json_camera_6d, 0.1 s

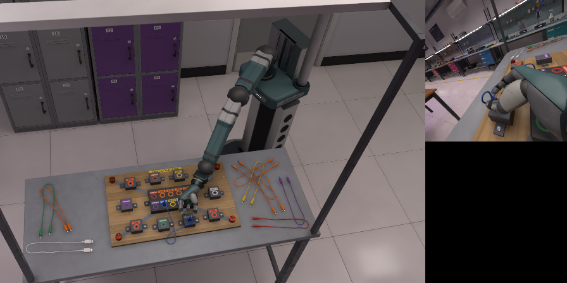R -102 327 2020, 16 97 -20, -96 11 -25, 9, tips 15 30 124, 15 65 125, 6 43 74. Base. Camera 1846, 10 -63 -77
{"arm": {"position": [-0.102, 0.327, 2.020], "rotation": [0.217, -0.232, -0.948, -0.963, 0.109, -0.247], "gripper": 0.009, "thumb": [0.015, 0.030, 0.124], "index": [0.015, 0.065, 0.125], "middle": [0.006, 0.043, 0.074]}, "base": [0.000, 0.000, 0.000]}

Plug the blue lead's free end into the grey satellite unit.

{"arm": {"position": [-0.102, 0.328, 2.020], "rotation": [0.217, -0.231, -0.948, -0.963, 0.108, -0.246], "gripper": 0.005, "thumb": [0.015, 0.033, 0.124], "index": [0.015, 0.061, 0.125], "middle": [0.006, 0.043, 0.074]}, "base": [0.000, 0.000, 0.000]}
